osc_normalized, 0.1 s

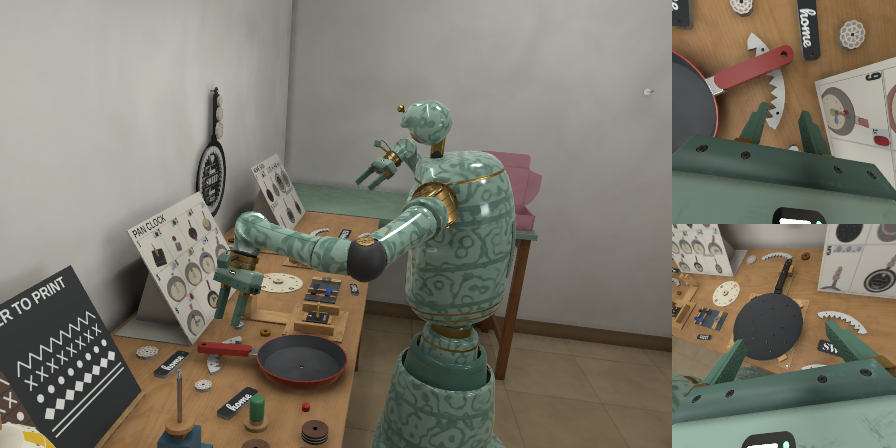R 372 -337 249, 62 44 -65, 54 -84 -5, 110. L 532 520 70, 13 32 -94, 92 -39 -1, 44. Base. Camera 82 1542 631, 19 -94 -28, -97 -22 8

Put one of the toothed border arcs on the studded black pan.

[0.000, 0.000, 0.000, 0.000, 0.000, 0.000, -1.00, -0.002, 0.008, -0.039, 0.005, -0.001, 0.003, 0.20, 0.000, 0.000, 0.000]
